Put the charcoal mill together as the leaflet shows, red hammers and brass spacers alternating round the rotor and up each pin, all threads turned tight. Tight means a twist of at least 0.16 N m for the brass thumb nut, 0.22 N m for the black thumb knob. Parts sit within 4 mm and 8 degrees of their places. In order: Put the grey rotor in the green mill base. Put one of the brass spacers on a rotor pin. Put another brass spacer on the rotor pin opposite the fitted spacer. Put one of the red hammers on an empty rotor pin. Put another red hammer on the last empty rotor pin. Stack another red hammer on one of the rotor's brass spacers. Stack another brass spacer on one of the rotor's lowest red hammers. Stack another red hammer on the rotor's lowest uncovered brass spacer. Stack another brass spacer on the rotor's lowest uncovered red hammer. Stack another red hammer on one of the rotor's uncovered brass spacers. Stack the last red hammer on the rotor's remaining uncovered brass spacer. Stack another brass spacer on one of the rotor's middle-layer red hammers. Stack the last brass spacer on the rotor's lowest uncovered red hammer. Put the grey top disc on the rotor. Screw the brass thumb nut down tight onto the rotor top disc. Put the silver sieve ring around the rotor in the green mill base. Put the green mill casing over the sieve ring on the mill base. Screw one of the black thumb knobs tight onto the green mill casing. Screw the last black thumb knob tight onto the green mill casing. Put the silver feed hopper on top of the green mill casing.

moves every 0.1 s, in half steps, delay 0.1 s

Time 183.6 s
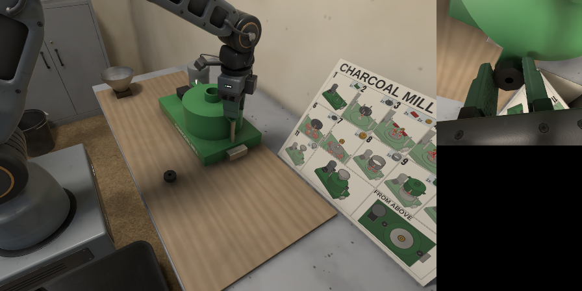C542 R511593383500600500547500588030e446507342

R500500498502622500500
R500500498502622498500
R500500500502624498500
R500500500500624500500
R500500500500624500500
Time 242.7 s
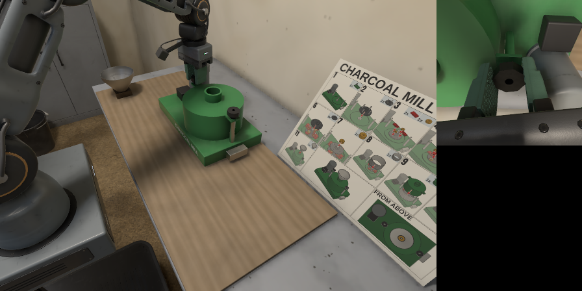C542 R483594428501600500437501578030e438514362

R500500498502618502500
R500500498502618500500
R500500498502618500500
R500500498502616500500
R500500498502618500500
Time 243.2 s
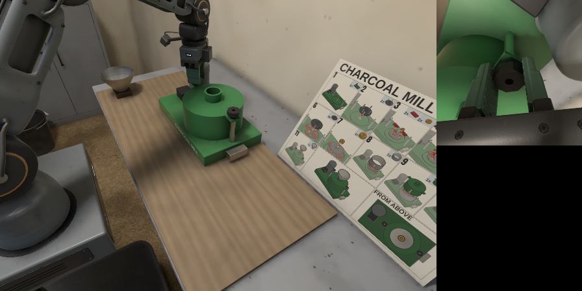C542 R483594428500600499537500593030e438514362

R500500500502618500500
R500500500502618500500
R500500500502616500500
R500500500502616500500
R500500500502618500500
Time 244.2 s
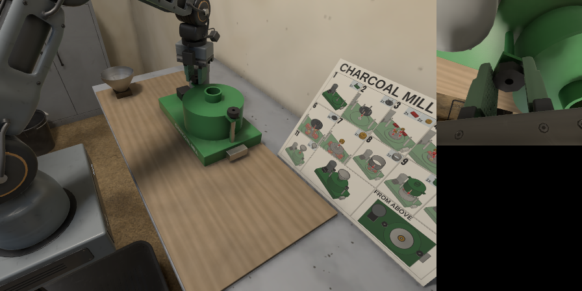C542 R483595428500600500592500461030e439514362

R500500500500500500509
hold
hold
R500500500500492498500
R500498500500452498500
R500498500500410500500
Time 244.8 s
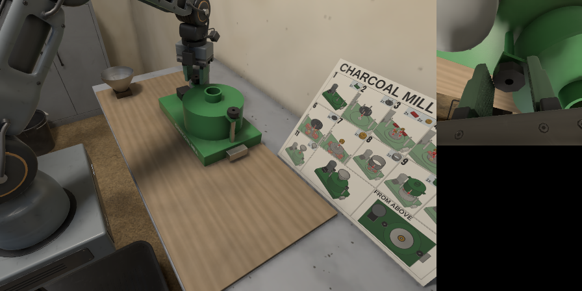C542 R483595428500600500592500462039e439514362

R502500498500388500500
R502500498500384500500
R500500500500382500500
R500500500500382500500
R500500500500382500500
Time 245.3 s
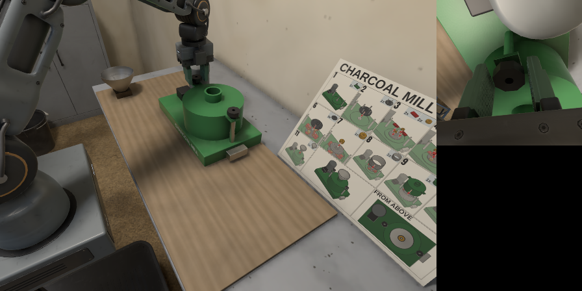C542 R483594427500600500590500544039e438514362

R500500500498382500500
R500500500498382500500
R500500500500382500500
R500500500500382500500
R500500500500382500500
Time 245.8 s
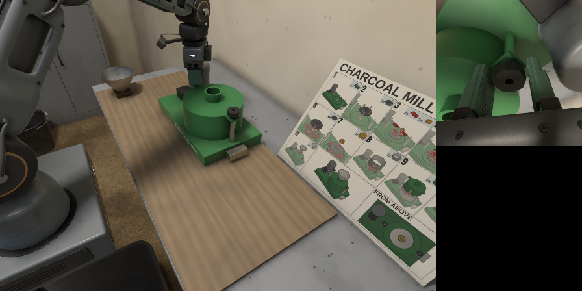C542 R483595428500600500495500600039e439514362

R500500500500384500500
R500500500500384500500
R500498500500384500500
R500500500498382500500
R500500500500382498500
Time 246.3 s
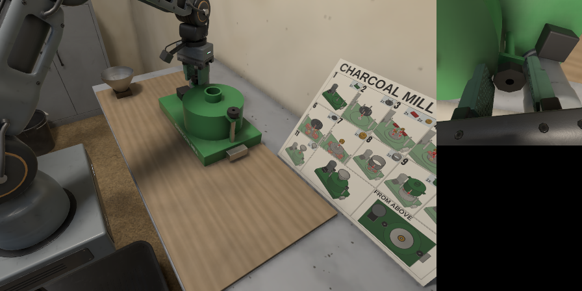C542 R483595427500600500416500554039e439514362

R500500500500382498500
R500500500500382500500
R500500500498382500500
R500500500500384500500
R500500500500384500500
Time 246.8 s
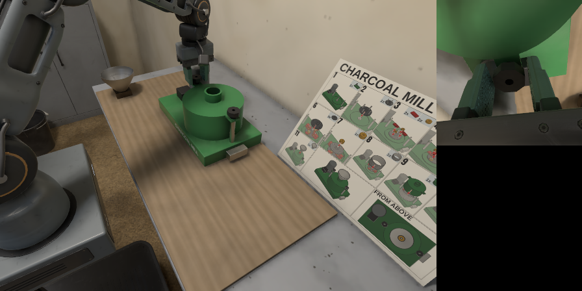C542 R483595428500600500417500444039e439514362

R500500498500382500500
R500500498500382500500
R500498500500382500500
R500500500500390500500
R500500500500428500500
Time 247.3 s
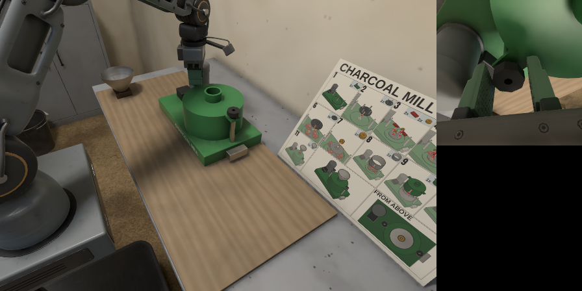C542 R483595427500600500497500400039e439514362

R500500500
hold
hold
R500500500500500500460
hold
hold
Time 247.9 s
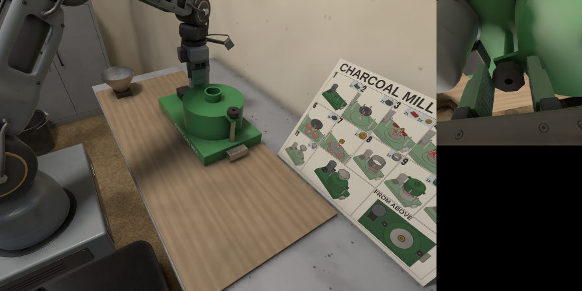C542 R483594427500600500538500408039e439514362

hold
hold
hold
R502500500500508500500
R502500500500550500500
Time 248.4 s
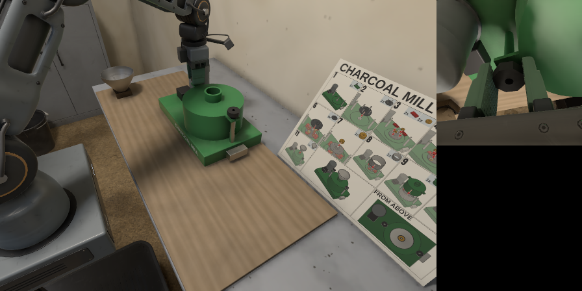C542 R483595428500600500538500407030e439514362

R502500500500596500500
R500500500500618500500
R500500500500624500500
R500500498500624500500
R500500498500624500500
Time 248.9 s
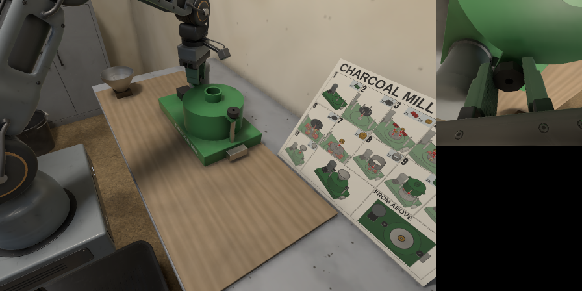C542 R483595428500600500452500412030e439514362

R502500498500624500500
R502500498500624500500
R500500498500624500500
R500500498500624500500
R500500498500624500500
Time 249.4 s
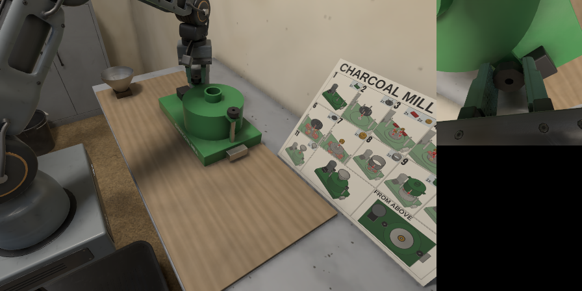C542 R483595428500600500400500504030e439514362

R500500498500626500500
R500500498500624500500
R500500498500622500500
R500500498500622500500
R500500498500626500500
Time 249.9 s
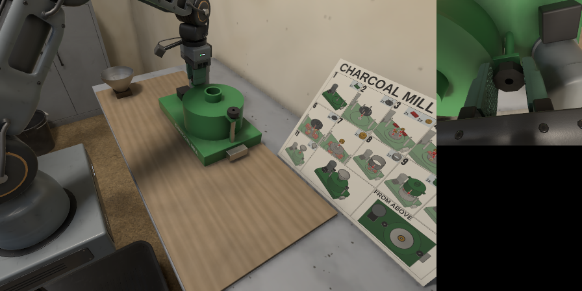C542 R483595428500600500459500591030e439514362

R500500498502624500500
R500500498502622500500
R500500498500624500500
R500500498500620500500
R500500500500604500500
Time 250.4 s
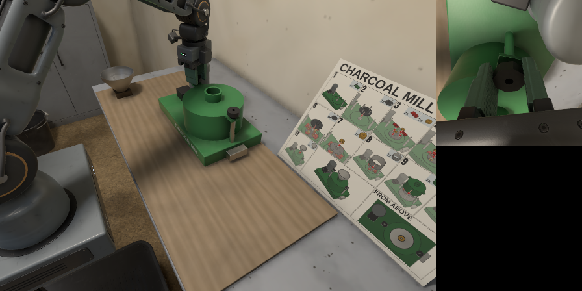C542 R483595428500600500555500583030e439514362

R500500500500586500500
R500500500500564500500
R500500500500544500500
R500500500500524500500
hold
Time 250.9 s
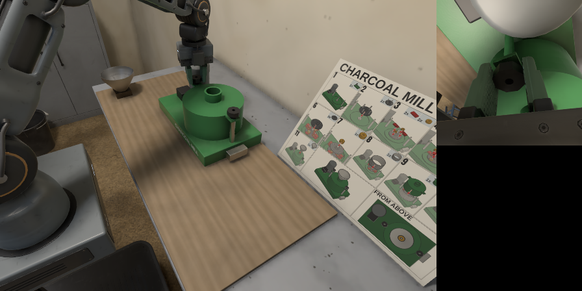C542 R483595428500600500596500528031e439514362

hold
R500500500500504500510
R500500500500504500508
hold
hold
R500498498
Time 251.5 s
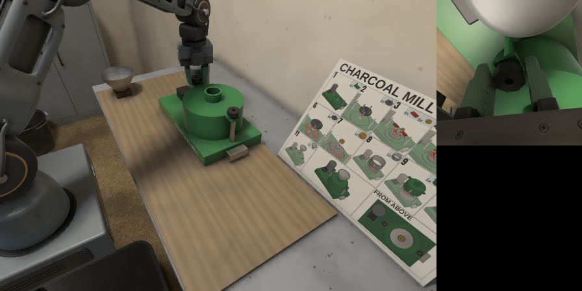C542 R483595428500600500597500526039e439514362

R500488498
R500476500
R493462505
R478456514
R450468530
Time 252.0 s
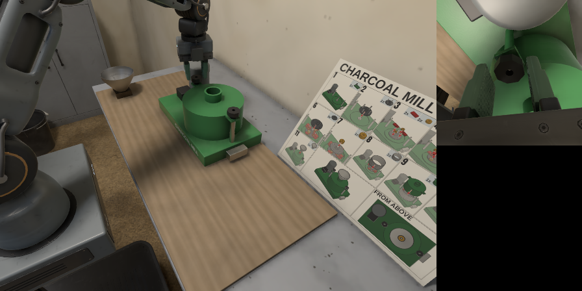C542 R483590428500600500597500525039e438513361

R423490548
R401510564500498500500
R387520570
R382526573500498500500
R382528575502498500500
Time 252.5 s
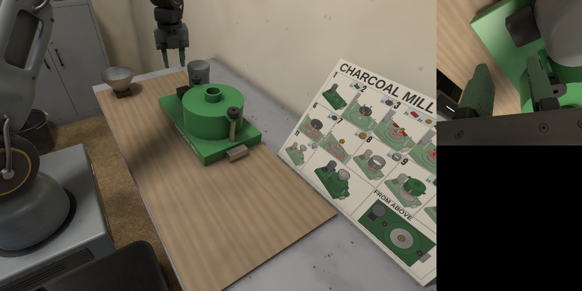C542 R462588441500600499597500526039e430514366

R382532575
R384532573500498502500
R391536568500496502500
R400536562
R426530548
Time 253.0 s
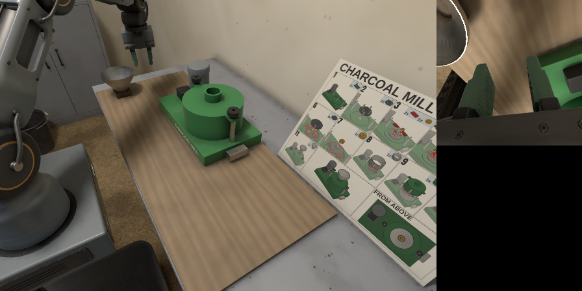C542 R435595458500600499596500528039e419524379

R452520532
R478510514
hold
hold
hold
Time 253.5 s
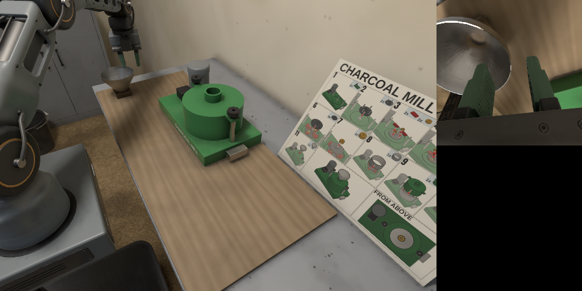C542 R420601467500600500596500528039e414531385

R502510502500500500483
R500520502
R500534502
R500538500
R500530500
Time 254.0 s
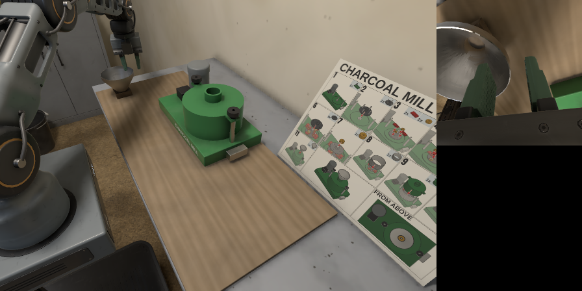C542 R420605467500600500596500528031e414533386

R500516500
R500506500
hold
hold
hold
R500500500500500500478
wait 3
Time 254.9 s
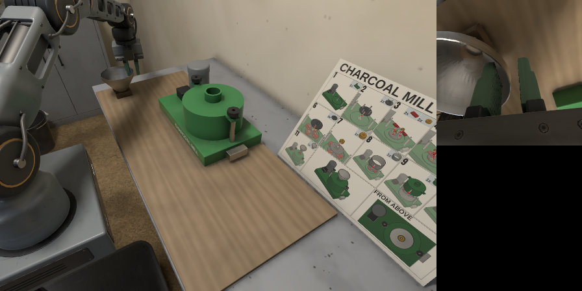C542 R420609467500600500596500528022e414534386

hold
hold
R502500500
hold
R504496499
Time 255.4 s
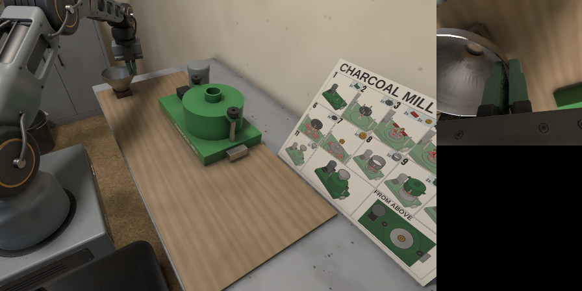C542 R420609467500600500596500529005e414534386

R502486500
R504470499502498498500
R506452497502496500500
R521440489500488500500
R541436475500478500500
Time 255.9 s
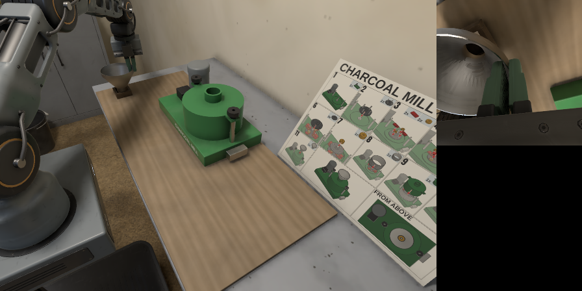C542 R420604467500600500595500530005e414532385

R557440461500466500500
R571446450500456500500
R582452443500448500500
R586456442498446500500
R588454442498446500500
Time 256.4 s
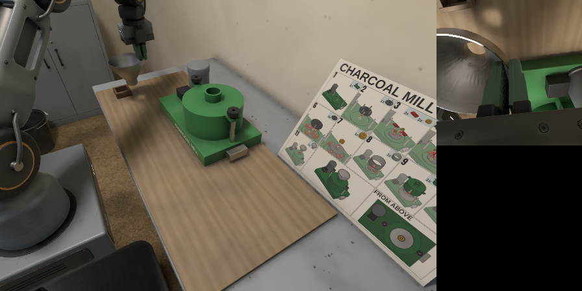C542 R436590457500600501581499559005e420520375

R586454442498446500500
R586456440500446500500
R586458440500446500500
R588460442498446500500
R590462441498446500500
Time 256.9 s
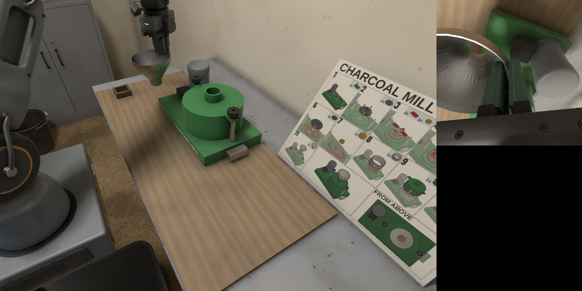C542 R459579442500600501543499590005e427511364

R590462441500444500500
R588464440500444500500
R588470442498446498500
R582480445498448498500
R568490455498458500500
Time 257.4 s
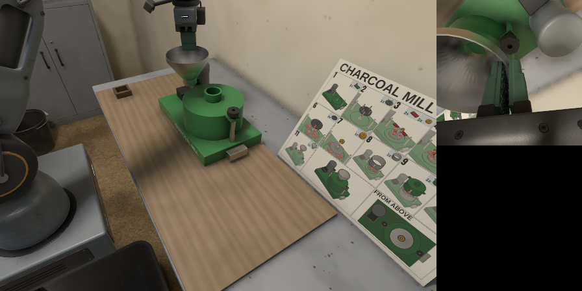C542 R479570428500600501499499600005e435508356

R548496468500470500500
R526500482498482498500
R509500493
hold
hold
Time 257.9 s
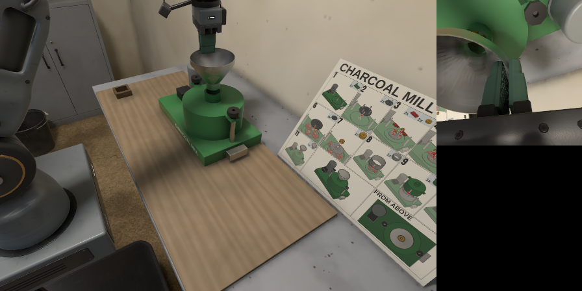C542 R493568419500600500471500596005e439508354

hold
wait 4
R500506498498500500500
R499512496496500503500
R500518498
R502520498
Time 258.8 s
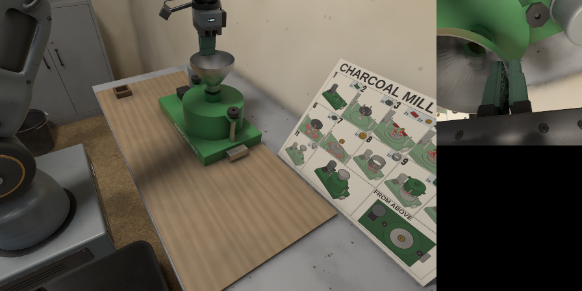C542 R493570419499600499471501596005e439509354

R500524498
R500524500
R500518500498500500500
R500510500
R500504500
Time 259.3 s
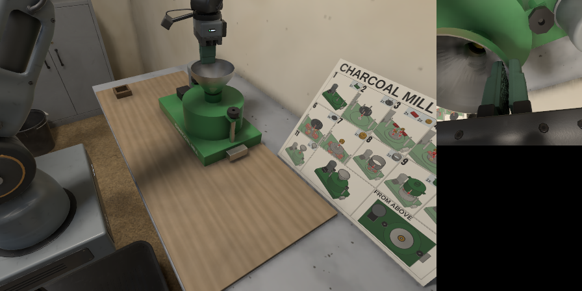C542 R493576418499600498471502596005e440510355

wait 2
R500500500500500500540
R500500500500500500540
R500500500500500500540
R500500500500500500540
R500500500500500500540
R500500500500500500540
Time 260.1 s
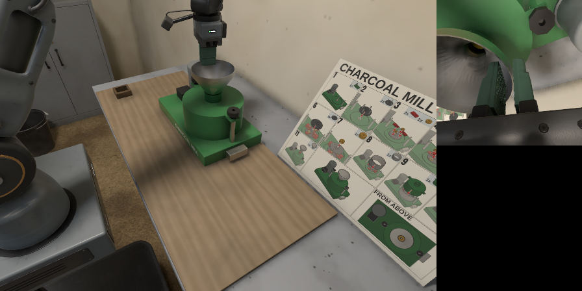C542 R493576419499600498471502596017e440510355

R500500500500502500540
R500500500500502500539
hold
hold
hold
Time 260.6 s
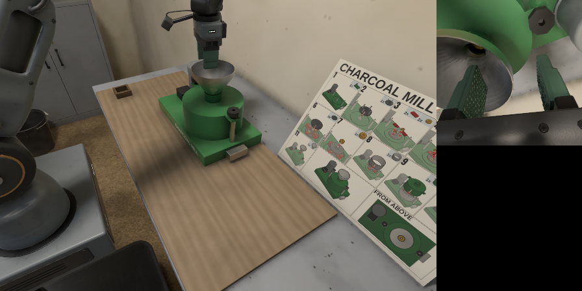C542 R493577419499600498471502596062e440510355

hold
R500498500
R500490498
R497480496502500500500
R487470484
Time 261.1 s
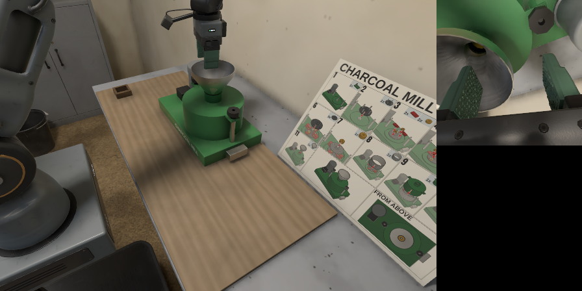C542 R493576419499600498471502596070e440510355

R472464466
R450466441
R431476420
R420486405502500500500
R418492399
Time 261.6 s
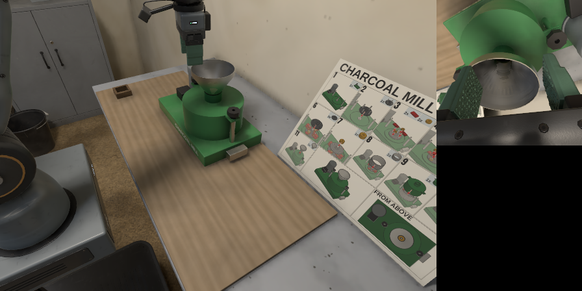C542 R481568405500600499471501596070e430501344

R420498403
R428502414
R445504436
R465504457500500500500
R483504480
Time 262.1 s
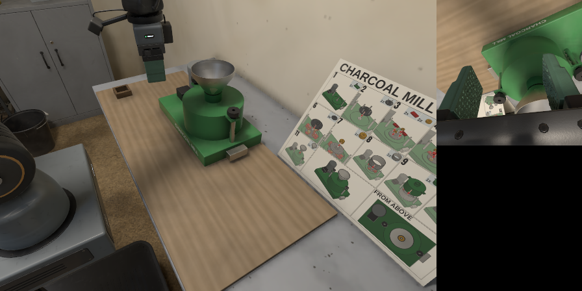C542 R463567384500600500471500596070e412493322

hold
hold
hold
hold
hold
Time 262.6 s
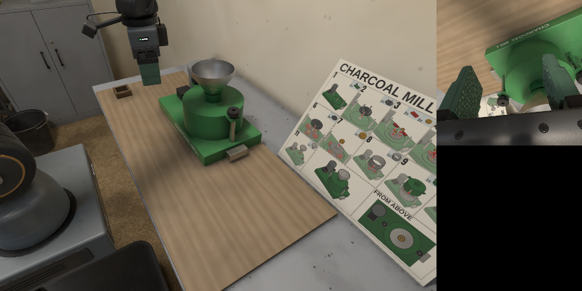C542 R462568382500600500471500596070e410493319

hold
hold
hold
hold
hold
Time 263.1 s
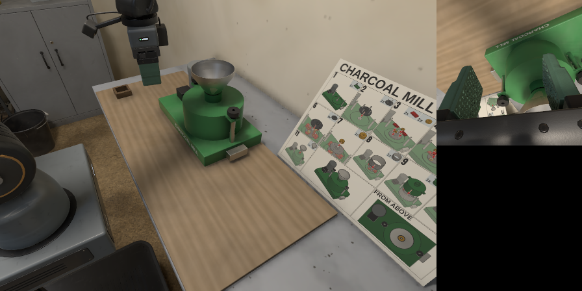C542 R462568382500600500471500596070e410493319

done
